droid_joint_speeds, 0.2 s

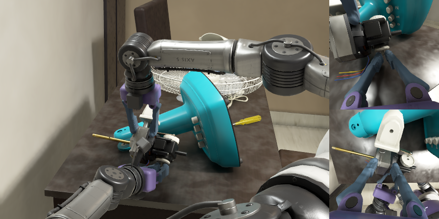R joints 97 -8 -110 29 -81 87 -87, 672 -72 120, 12 -19 -97, -85 -53 0, 33. L joints 59 19 -80 71 133 -17 115, 605 -76 32, 34 -90 -26, -91 -39 15, 6. Torso joints 104. Camera -140 508 583, 72 -57 -38, -61 -79 4

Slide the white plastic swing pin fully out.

[0.00, 0.00, 0.00, 0.00, 0.00, 0.00, 0.00, 1.00, 0.00, 0.00, 0.00, 0.00, 0.00, 0.00, 0.00, 1.00, 0.000]
